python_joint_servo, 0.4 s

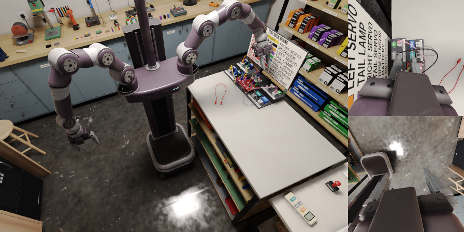R joints 60 27 30 101 0 22 -60, 238 -499 121, 0 0 -100, 0 -100 0, 94. L joints 89 35 24 73 -134 -54 46, 196 667 222, 58 5 -81, -19 -96 -19, 25. Torso joints 778. Base. Camera 917 -177 978, -61 17 -78, 36 93 -8
right.servo_j([1.050, 0.464, 0.523, 1.766, -0.002, 0.390, -1.049])
right.gripper.move(0.094)
left.servo_j([1.559, 0.618, 0.418, 1.282, -2.334, -0.937, 0.799])
left.gripper.move(0.025)
torso.move(0.778)
base.move(0.000, 0.000, 0.000)

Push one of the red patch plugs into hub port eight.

right.servo_j([1.051, 0.465, 0.522, 1.765, 0.000, 0.391, -1.050])
left.servo_j([1.552, 0.534, 0.460, 1.305, -2.396, -1.013, 0.286])
